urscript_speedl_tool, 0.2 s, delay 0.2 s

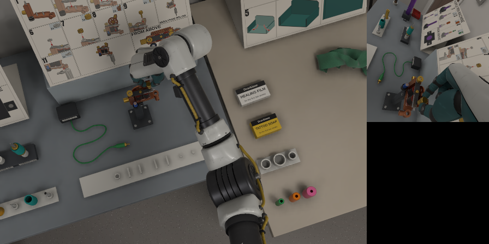R -90 1086 437, -1 100 -1, -100 -1 3, 2, tips 14 33 125, 16 57 126, 7 44 69, -10 41 62, -22 41 56. Base. Camera 1327, 0 96 29, 100 0 0

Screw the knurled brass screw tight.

speedl(in_tool([0.000, 0.000, 0.000, 0.00, 0.00, 0.00]), a=5)
rq_move(232)
set_thumb([-0.030, 0.001, 0.004])
set_index([0.024, -0.004, 0.004])
set_middle([0.000, 0.000, 0.000])
set_ring([0.000, 0.000, 0.000])
set_little([0.000, 0.000, 0.000])
set_base([0.000, 0.000, 0.00])
